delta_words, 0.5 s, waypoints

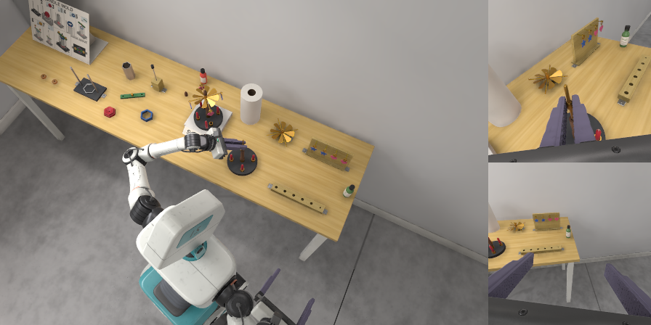R 181 1238 121, 51 53 68, 76 9 -64, 128. L 23 1467 745, 79 57 23, 29 0 -96, 11. Base. Camera 1642, 2 91 41, 100 -2 0

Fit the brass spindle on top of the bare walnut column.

R right 0 L left 1 down 30 near 1 tipaway 0 close 5 B500500500
